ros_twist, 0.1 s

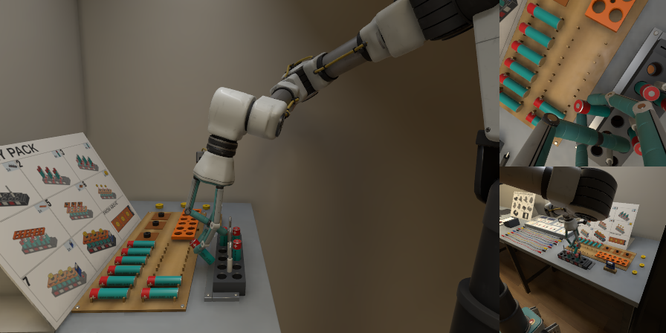R 471 -239 64, 23 0 -97, -97 0 -23, 42, tips 0 53 154, 14 6 201, -14 6 202. Base. Camera 405 304 351, -8 -98 -21, -100 7 5

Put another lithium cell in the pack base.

twist: {linear: {x: -0.032, y: -0.002, z: 0.016}, angular: {x: 0.01, y: 0.80, z: 0.00}}
gripper: {position: 0.027}
thumb: {thumb_x: 0.000, thumb_y: 0.000, thumb_z: 0.000}
index: {index_x: 0.000, index_y: 0.000, index_z: 0.000}
middle: {middle_x: 0.000, middle_y: 0.000, middle_z: 0.000}
cmd_vel: {linear: {x: 0.000, y: 0.000}, angular: {z: 0.00}}
